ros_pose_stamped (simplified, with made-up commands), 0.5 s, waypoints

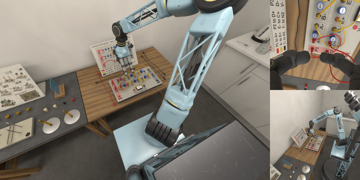R 628 0 223, 6 9 -99, -99 -15 -7, 18, tips 0 -22 158, 30 123 159, 0 19 160, -30 124 158. Base. Camera 4 173 789, 51 -24 -83, -43 -90 0
pose: {position: {x: 0.6277, y: 0.0003, z: 0.2232}, orientation: {x: -0.758, y: 0.651, z: 0.009, w: 0.053}}
gripper: {position: 0.0179}
thumb: {thumb_x: 0.0000, thumb_y: -0.0218, thumb_z: 0.1578}
index: {index_x: 0.0303, index_y: 0.1226, index_z: 0.1589}
middle: {middle_x: 0.0000, middle_y: 0.0194, middle_z: 0.1602}
ring: {ring_x: -0.0303, ring_y: 0.1239, ring_z: 0.1577}
base: {forward: 0.0000, left: 0.0000, turn_left: 0.000}

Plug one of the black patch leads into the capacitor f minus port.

pose: {position: {x: 0.6907, y: -0.1735, z: 0.2082}, orientation: {x: -0.603, y: 0.796, z: 0.037, w: 0.038}}
gripper: {position: 0.0180}
thumb: {thumb_x: 0.0000, thumb_y: -0.0216, thumb_z: 0.1577}
index: {index_x: 0.0303, index_y: 0.1249, index_z: 0.1567}
middle: {middle_x: 0.0000, middle_y: 0.0202, middle_z: 0.1601}
ring: {ring_x: -0.0303, ring_y: 0.1260, ring_z: 0.1556}
base: {forward: 0.0001, left: 0.0000, turn_left: 0.000}
